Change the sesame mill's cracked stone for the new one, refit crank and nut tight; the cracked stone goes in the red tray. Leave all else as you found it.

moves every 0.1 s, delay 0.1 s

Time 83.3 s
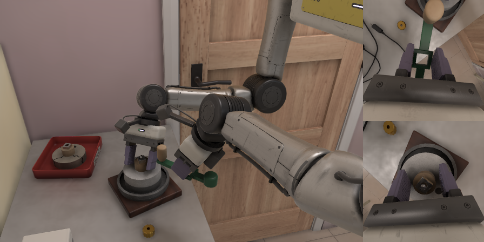C530 R471630411483587453406500535054e559596453 L501610385460588526554500584034e558557302

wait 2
R500494500500500500508
R500487500e498500502
R499474500
R498464502
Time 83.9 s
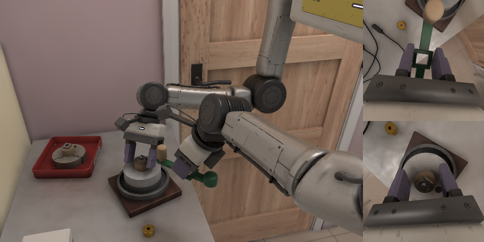C530 R472627411483587453406501535054e558596453 L501609385460588526554500584034e558557302

R491459508500502500500
R483460517501504500500
R475464526501505499500 L497500504500502500500
R470468530501506499500 L493500508500504500500
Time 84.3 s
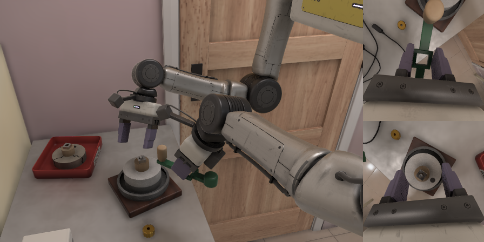C530 R468612414482587454407500537062e554595452 L501610385460588526554500584034e558557302

R468470532501506499500e466493511 L486501515499508499500
R468471532501506500500e465492513 L480502522499511499500
R468471532501507500500 L474502529499515499500
R469471531501507500500 L472503532500517499500
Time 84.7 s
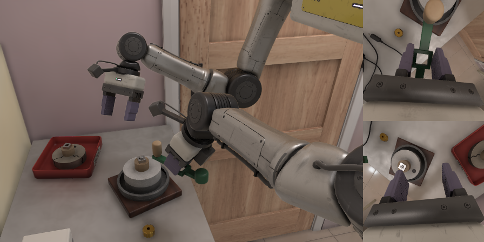C530 R456599427479588457411501545062e540592456 L496610390463588529563501578034e552555307

R472474529501506500500 L469502534500519500500
R476477526501505500500 L469503535500519500500
R483484518501504499500 L470502535501518501500
R489490511 L471503533501517501500
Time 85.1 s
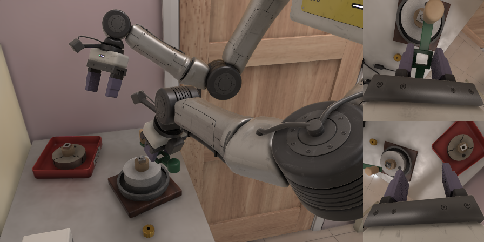C530 R444588439475588460415500553062e527587459 L483612404473589537581500559034e539552320

R495496504500501500500 L475510527501515501500
L481517521501512501500
R500500500 L490519511
L497515504
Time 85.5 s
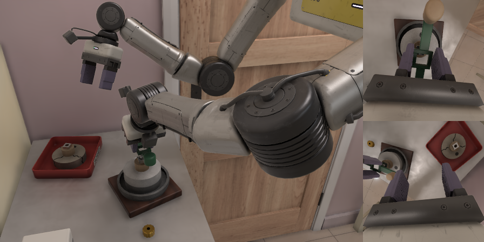C530 R441585442475588461416500555062e524585460 L472616416481588543591500540034e532552336

L500509499500500500500
hold
hold
hold
